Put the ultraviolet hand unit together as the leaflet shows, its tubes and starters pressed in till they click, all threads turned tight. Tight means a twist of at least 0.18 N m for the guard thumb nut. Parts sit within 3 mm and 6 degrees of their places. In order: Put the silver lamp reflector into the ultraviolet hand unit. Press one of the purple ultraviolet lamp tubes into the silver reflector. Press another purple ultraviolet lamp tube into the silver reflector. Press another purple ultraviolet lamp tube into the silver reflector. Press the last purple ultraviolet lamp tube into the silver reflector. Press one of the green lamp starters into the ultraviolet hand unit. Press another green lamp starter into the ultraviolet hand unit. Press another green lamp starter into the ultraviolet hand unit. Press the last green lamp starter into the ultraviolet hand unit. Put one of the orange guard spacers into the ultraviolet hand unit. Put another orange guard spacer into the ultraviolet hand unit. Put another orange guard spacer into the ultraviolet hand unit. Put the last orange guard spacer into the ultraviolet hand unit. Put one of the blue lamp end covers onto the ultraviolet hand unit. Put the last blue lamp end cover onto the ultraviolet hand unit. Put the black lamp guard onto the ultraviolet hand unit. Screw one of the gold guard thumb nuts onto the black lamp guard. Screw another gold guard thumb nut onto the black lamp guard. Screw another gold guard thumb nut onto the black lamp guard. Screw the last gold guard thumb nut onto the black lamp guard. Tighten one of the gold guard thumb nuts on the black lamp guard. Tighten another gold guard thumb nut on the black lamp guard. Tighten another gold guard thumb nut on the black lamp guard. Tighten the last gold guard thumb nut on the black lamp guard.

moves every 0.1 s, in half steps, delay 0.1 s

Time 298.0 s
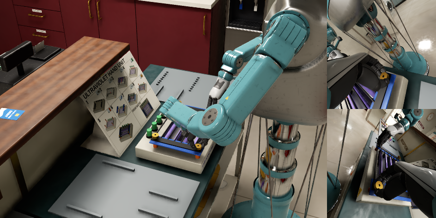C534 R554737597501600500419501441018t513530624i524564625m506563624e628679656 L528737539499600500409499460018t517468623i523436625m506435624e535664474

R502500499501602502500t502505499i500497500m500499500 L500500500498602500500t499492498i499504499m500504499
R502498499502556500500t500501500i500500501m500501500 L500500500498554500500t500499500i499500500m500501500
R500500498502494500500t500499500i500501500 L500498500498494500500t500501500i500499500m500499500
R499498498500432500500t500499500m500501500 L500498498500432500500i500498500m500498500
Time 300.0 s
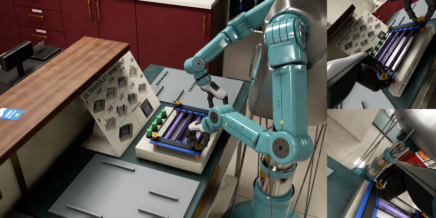C534 R554737597501600499583499445019t514530623i524564625m506565624e582664647 L529737539499600500569501428019t516470624i524435625m506435624e583675460

R500502500500608500500t503522492i498488496m499492497e581514566 L498500500500608498500t502478492i499509497m500509497e340422472
R500500500498604500500t503521493i498489497 L499500498500600498500t502477492
R500500500500602500500t502518495i498491498m500494498 L499502498500600500500t501479493i499509498
R500502500500602500500t502515496i498492498 L498502500500602500500t500481494i498508498m500508497
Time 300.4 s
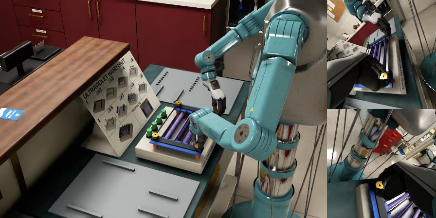C534 R554737597501600500526500403017t514531623i524563625m505563624e597667660 L529737539499600500505500400017t516469624i524437624m506436624e554661454

R500502498500604500500t502512497i498493498m501496499e595528514 L498502501500606498500t500484495i498508498m500507498
R500502498500608500500t502510497i499494498m501497499e610546487 L500502502500612498500t499487496i498508498m500507498
R500502498500614500500t501507498i499496499m500499500 L500502502500618500500t499488496i499507498m501506498
R500502498502620500500t501506498i499497499m500499500 L500502502500624500500t499489496i499506498m501505498
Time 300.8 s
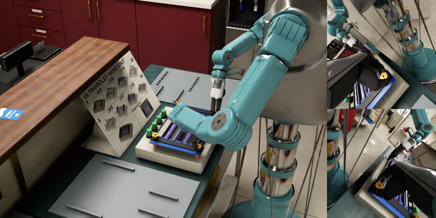C534 R554737597501600500453501412018t514530624i524564625m506564624e616672663 L529737539499600500436500423018t517468624i524436625m505436625e540661464

R500502498501624502500i499496499 L500502502498626500500t499489497
R500500500501624502500t503508498m500498499 L500500500498626500500i499505499
R500500500502606500500t502505499i500498499 L500500500498606500500t499493498i499503499m500503499
R500502500502560499500t500501500i500499500m500499500 L500500500498560500500t500499500i500501500m500501500
